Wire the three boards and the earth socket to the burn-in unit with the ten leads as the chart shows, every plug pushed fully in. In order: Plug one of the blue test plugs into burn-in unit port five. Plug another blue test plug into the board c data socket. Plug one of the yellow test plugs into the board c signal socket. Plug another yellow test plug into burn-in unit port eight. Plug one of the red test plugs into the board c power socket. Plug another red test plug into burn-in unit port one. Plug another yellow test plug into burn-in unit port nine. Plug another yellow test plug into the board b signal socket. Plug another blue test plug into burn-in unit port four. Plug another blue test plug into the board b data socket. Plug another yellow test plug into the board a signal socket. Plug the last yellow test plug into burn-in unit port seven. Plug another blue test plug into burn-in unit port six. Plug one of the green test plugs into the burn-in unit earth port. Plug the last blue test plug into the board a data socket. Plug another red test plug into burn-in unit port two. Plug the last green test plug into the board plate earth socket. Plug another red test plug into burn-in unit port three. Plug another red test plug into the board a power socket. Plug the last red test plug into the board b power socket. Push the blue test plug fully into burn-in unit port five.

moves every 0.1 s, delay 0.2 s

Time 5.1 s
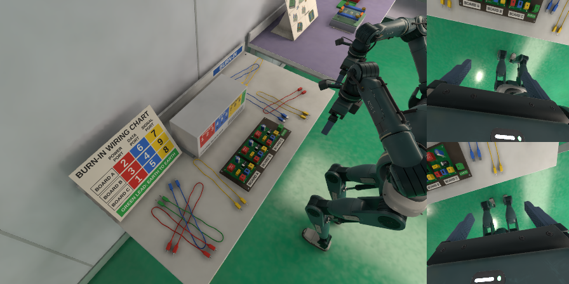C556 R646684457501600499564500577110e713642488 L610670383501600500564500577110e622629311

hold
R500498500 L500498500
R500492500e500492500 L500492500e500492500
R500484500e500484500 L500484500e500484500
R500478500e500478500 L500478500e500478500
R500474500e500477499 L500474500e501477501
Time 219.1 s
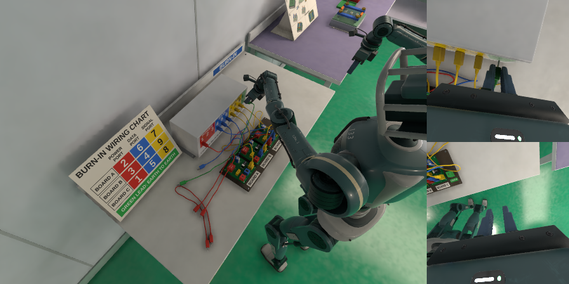C556 R660683469493600506563500577022e729652441 L551739480466591525561501579013e569678392

hold
L491503504
L494503501
L497503499
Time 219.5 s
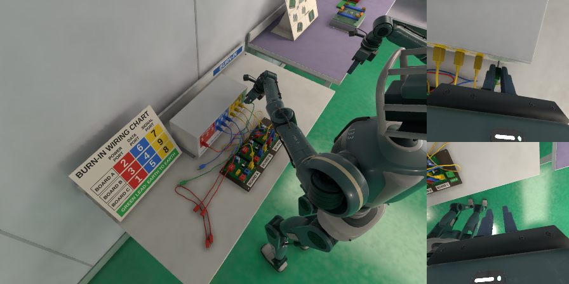C556 R660683469493600506563500577022e729652441 L551738480466591525561501579013e570678392

L500503497
L500502497
L501501498
hold
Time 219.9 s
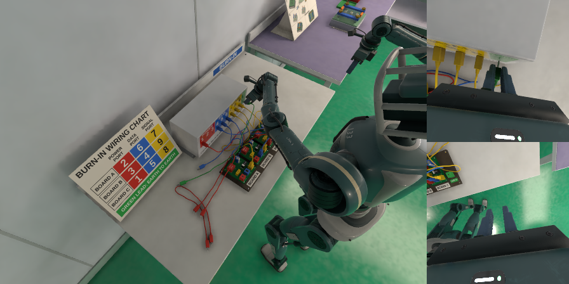C556 R659683470493600505563500577022e729652441 L551739479464590527561501579013e563681390

hold
hold
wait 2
L501498499503501504500
L503497498507501509500
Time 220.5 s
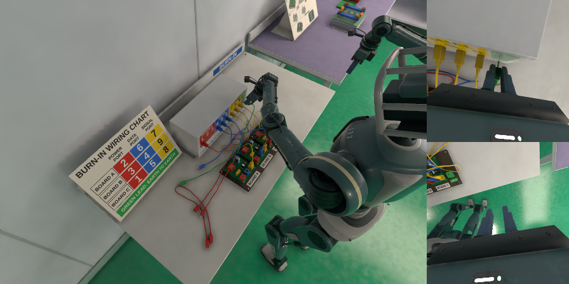C556 R659683470493600505563500577022e729652441 L551740478464590526561501579013e562682389

L503497498510501513500
L502497499511501514500
L500497500510501514500
L499497501509501512500
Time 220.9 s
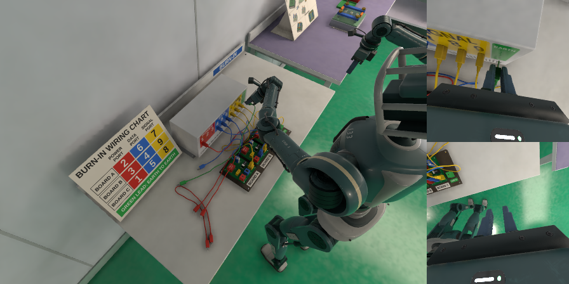C556 R659683470493600505563500577022e729652441 L552739478457584533562501579013e557685387

hold
L500500500502500502500
hold
hold
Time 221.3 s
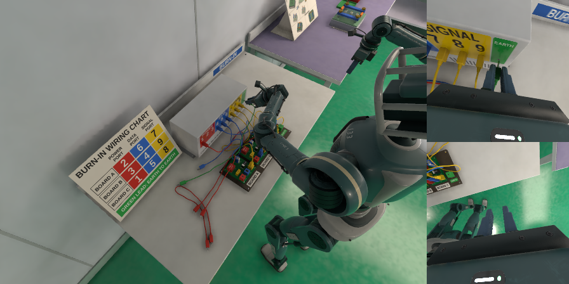C556 R659683470493600505563500577022e729652441 L552738478444570544563501578013e554688385

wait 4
L499501500
hold
L498501500
hold
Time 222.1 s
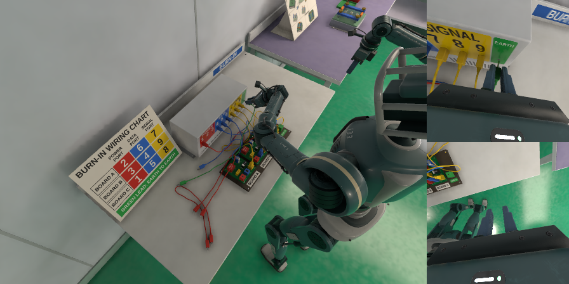C556 R659683470493600505563500577022e729652441 L552738478443569544563501578013e554688384

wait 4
L500500501
L499500501
L498500501
L498500501
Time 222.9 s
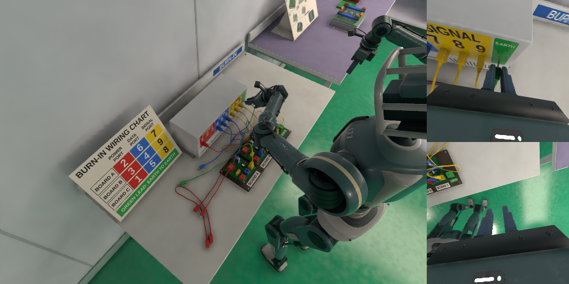C556 R659683470493600505563500577022e729652441 L551738478443569544563501578013e554688384

L498500502
L498500502
L498500502
L498500502
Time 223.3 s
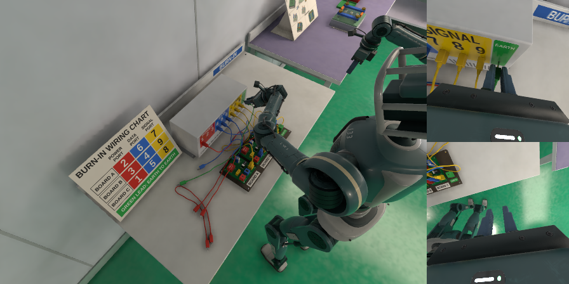C556 R659683470493600505563500577022e729652441 L550738478443569545563501578013e554688385

L497500502
L496500503
L496500503
L495500504
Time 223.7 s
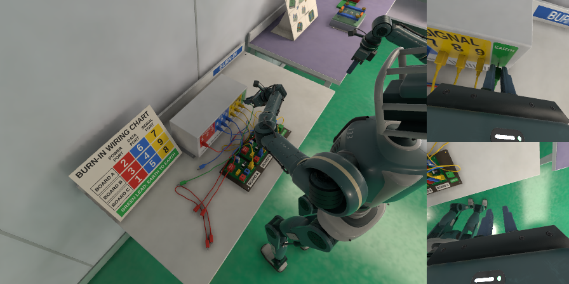C556 R659683470493600505563500577022e729652441 L550738479443570544562501578013e555688385

L501501500500500500500
hold
hold
hold
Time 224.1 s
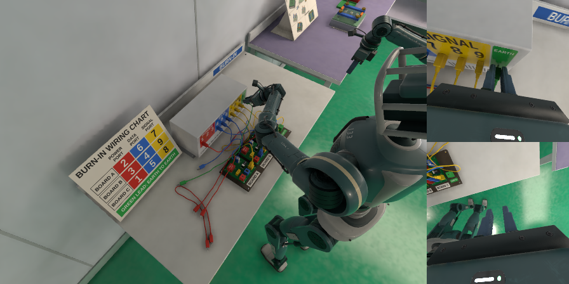C556 R659683470494600505563500577022e729652441 L549738479443570544562501578013e555687385

hold
hold
L501500499500501500510
L501500499500501500505
L500500500
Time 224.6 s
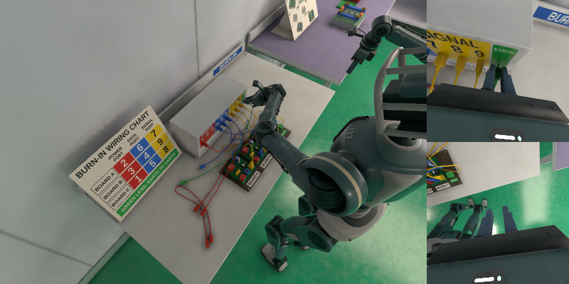C556 R659683470494600505563500577022e729652441 L549738479443569544562501578013e555688385

hold
L501502499
L505504497
L505505496500500500482
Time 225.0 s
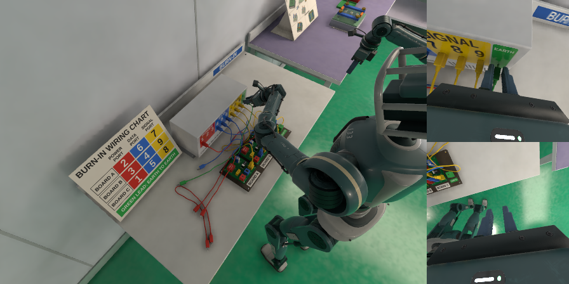C556 R659683470493600505563500577022e729652441 L549738479443569545563501578018e555688385

L503503497
hold
hold
hold
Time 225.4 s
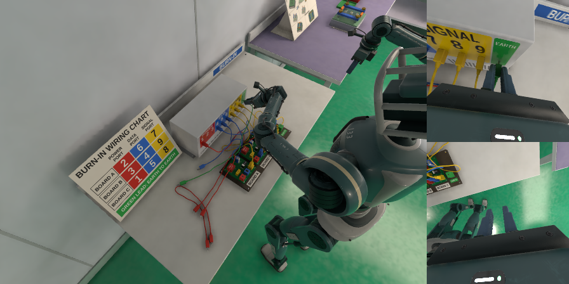C556 R659683470494600505563500577022e729652441 L550739478443569545563501578013e554689384

hold
L501502499
L500501501
L498501502
L496501503
L494501505500500501500
L493501506
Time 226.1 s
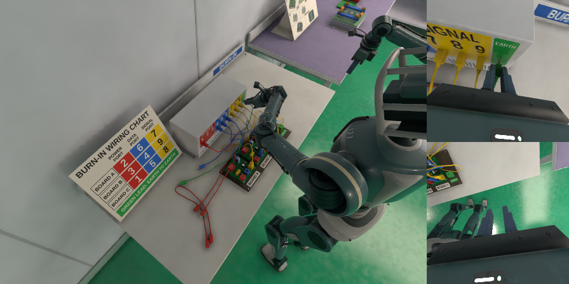C556 R659683470493600505563500577022e729652441 L550739478443569545563501578013e555689384

L492501506501500501500
L491501507
L490501508
hold
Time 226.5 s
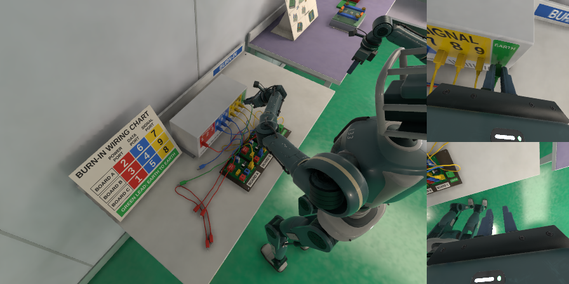C556 R660683470493600506563500577022e729652441 L550739479443569544563502578013e556688385

L490501507
hold
hold
hold
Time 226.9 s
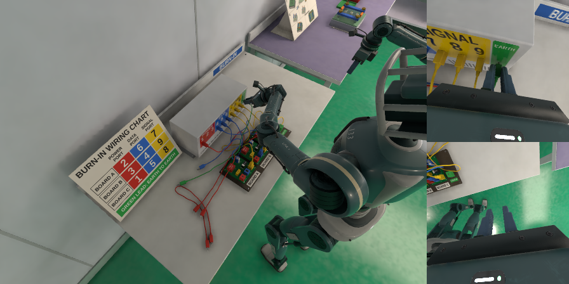C556 R660683469493600506563500577022e729652441 L550739479443570543562502578013e557688385

L489501507501501501500
L488501507
L488501507501500501500
L488501507502500501500
L488501507
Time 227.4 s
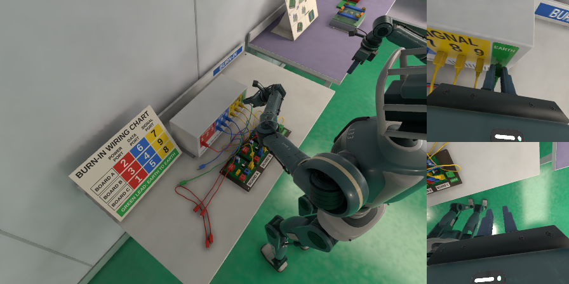C556 R660683469493600506563500577022e729652441 L550739479444571543562502578013e557688385

L489501506
L489501506
L488501507
hold
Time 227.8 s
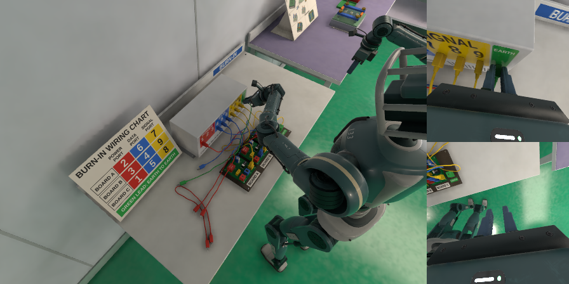C556 R660683470493600506563500577022e729652441 L549739480444571543562501578013e557688386

hold
L493501503
L496500500502500502510
L497500499501500502509
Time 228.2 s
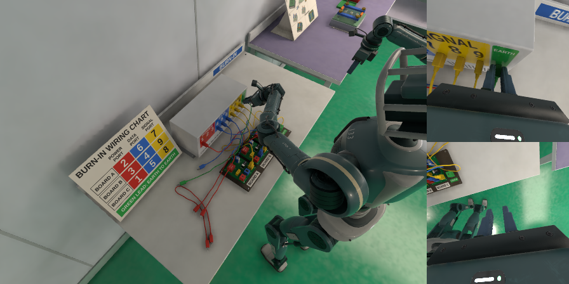C556 R660683469493600506563500577022e729652441 L549739480444571543562502578013e557688386

hold
hold
L501498500
L503492497
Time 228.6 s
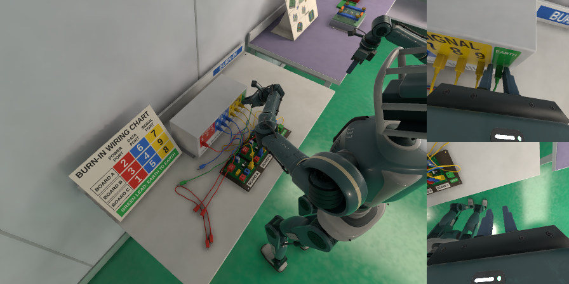C556 R659683470493600505563500577022e728652441 L548739480443570544562502578022e556688385

L507482493501501500500
L510467484
L509456475500503499500e466486488
L500454465499505499500e456484479
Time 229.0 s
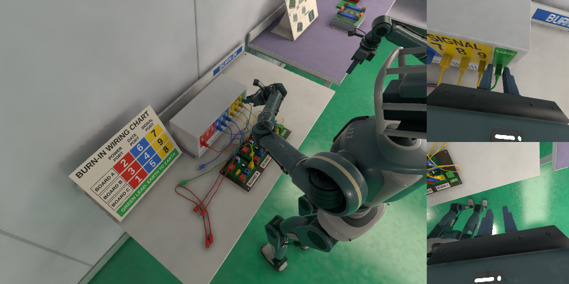C556 R659683470493600505563500577022e729652441 L550734477443569545563501578022e553687384

L489460457498507498500e451486470
L481470450497509496500e448489459
L476478446496510495500
L474485443495510495500
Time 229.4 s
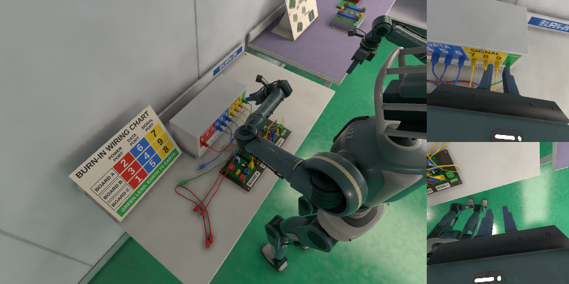C556 R659683470493600505563500577022e729652441 L549716461449571548569501572022e536682375

L474489442493510495500
L474492442492510495500
L474492442492510494500e472486437
L473492441491510494500
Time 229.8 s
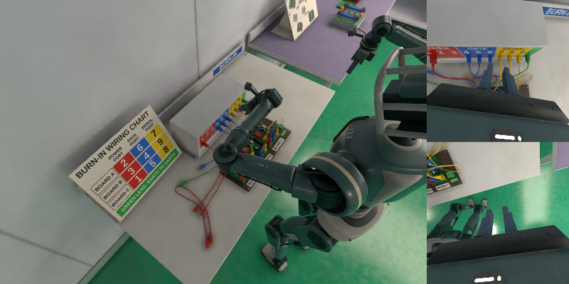C556 R659683470493600505563500577022e729652441 L538710437461578549580501561022e516679353

L473490441490510494500
L474489441489510494500
L474487441489510493500
L473485440488510493500
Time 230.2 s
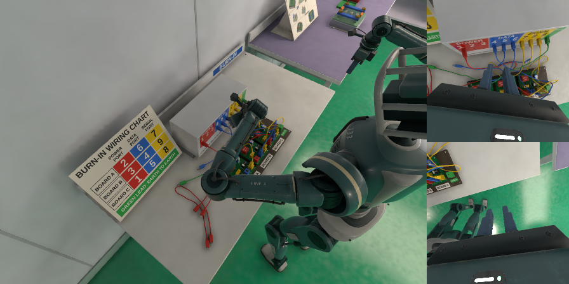C556 R659683470493600505563500577022e729652441 L529707415473585545587501550022e507673326

L473484440487510494500
L474484441486510494500
L475485443485510494500
L478486450486510495500
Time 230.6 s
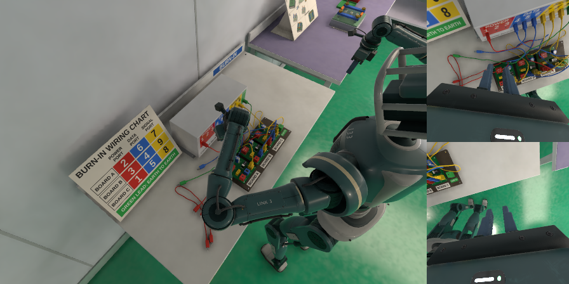C556 R659683470493600505563500577022e729652441 L516701387488594530594501535022e507666301

L482488459487509496500
L487492471490506497500
L492495483493504498500
L496497492496502499500
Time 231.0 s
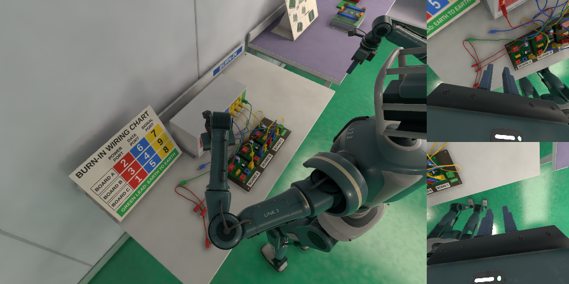C556 R659683470493600505563500577022e729652441 L508696370496599515597500523022e511662289

hold
hold
hold
B500501501
B499505505
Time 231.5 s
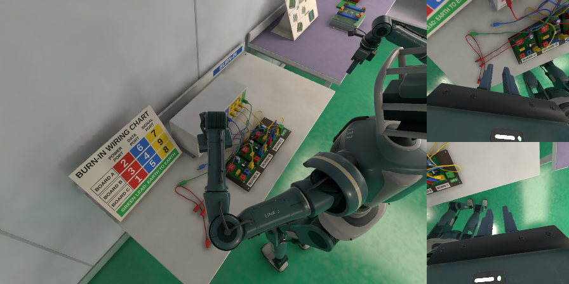C556 R659683470493600505563500577022e729652441 L506694365498600508598500519022e511661288

B497510511
B496516518
B495521523
B494526528
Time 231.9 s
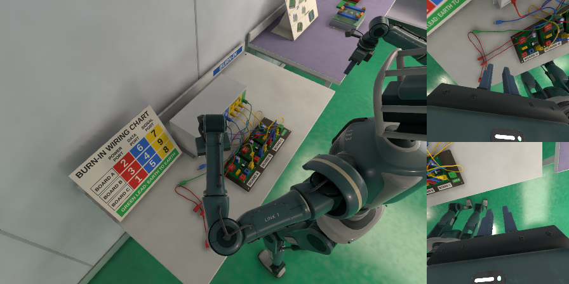C556 R655684469493600505562500579022e726652440 L504694360498600508598500522022e511662285

B493530532
B492533535
B491535538
B490536540
